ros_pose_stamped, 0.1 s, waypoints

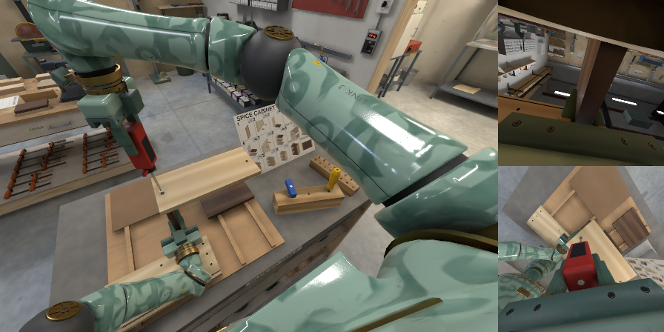R 507 8 1293, 0 0 -100, 87 -49 0, 42. L 507 9 985, 99 -2 12, 2 100 -1, 16. Base. Head -30 45. Camera 91 -41 1554, 61 -35 -71, -50 -87 0
right_pose: {position: {x: 0.5075, y: 0.0081, z: 1.2927}, orientation: {x: 0.863, y: 0.505, z: 0.000, w: 0.003}}
right_gripper: {position: 0.0417}
left_pose: {position: {x: 0.5070, y: 0.0089, z: 0.9848}, orientation: {x: 0.002, y: 0.663, z: -0.009, w: 0.748}}
left_gripper: {position: 0.0158}
base: {forward: 0.0000, left: 0.0000, turn_left: 0.000}
head: {pan: -0.525, tilt: 0.786}

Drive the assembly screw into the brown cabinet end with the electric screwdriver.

right_pose: {position: {x: 0.5089, y: 0.0076, z: 1.2845}, orientation: {x: 0.871, y: 0.492, z: -0.001, w: -0.001}}
right_gripper: {position: 0.0317}
left_pose: {position: {x: 0.5079, y: 0.0083, z: 0.9839}, orientation: {x: -0.001, y: 0.665, z: -0.013, w: 0.747}}
left_gripper: {position: 0.0000}
base: {forward: 0.0000, left: 0.0005, turn_left: 0.000}
head: {pan: -0.522, tilt: 0.785}
